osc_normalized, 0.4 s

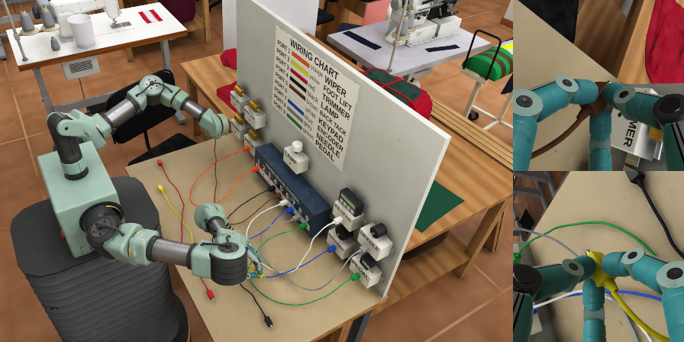R 423 -402 115, 36 -67 -65, -15 65 -75, 9, tips 0 -11 145, 13 4 144, -13 2 143. L 628 305 140, 30 70 -65, 24 60 76, 10, tips 0 13 147, 13 -2 143, -12 -5 143. Base. Camera -11 -1082 1287, 39 63 -68, 86 -51 2

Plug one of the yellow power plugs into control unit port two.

[0.317, 0.468, 0.116, -0.010, -0.084, 0.366, 1.00, 0.000, 0.000, 0.000, 0.000, 0.000, 0.000, 0.000, 0.000, 0.000, 0.038, -0.085, 0.201, -0.011, -0.010, -0.317, 0.90, 0.000, 0.000, 0.000, 0.000, 0.000, 0.000, 0.000, 0.000, 0.000, 0.000, 0.000, 0.000]
